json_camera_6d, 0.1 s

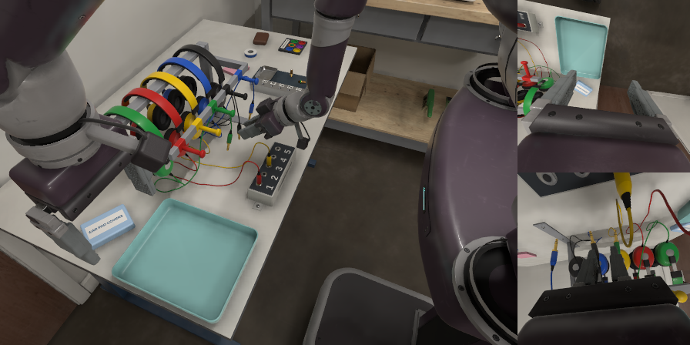R -30 -113 820, -70 21 68, -38 71 -60, 25. L -172 53 377, 2 65 76, -41 70 -59, 94. Base. Camera 673, -1 -65 -76
{"right": {"position": [-0.030, -0.113, 0.820], "rotation": [0.607, 0.678, 0.415, -0.378, 0.706, -0.599], "gripper": 0.025}, "left": {"position": [-0.172, 0.053, 0.377], "rotation": [0.911, 0.306, -0.278, -0.413, 0.698, -0.585], "gripper": 0.094}, "base": [0.000, 0.000, 0.000]}

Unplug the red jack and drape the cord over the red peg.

{"right": {"position": [-0.007, -0.098, 0.777], "rotation": [0.608, 0.677, 0.415, -0.378, 0.707, -0.598], "gripper": 0.025}, "left": {"position": [-0.172, 0.053, 0.376], "rotation": [0.911, 0.307, -0.277, -0.413, 0.699, -0.584], "gripper": 0.094}, "base": [0.000, 0.000, 0.000]}
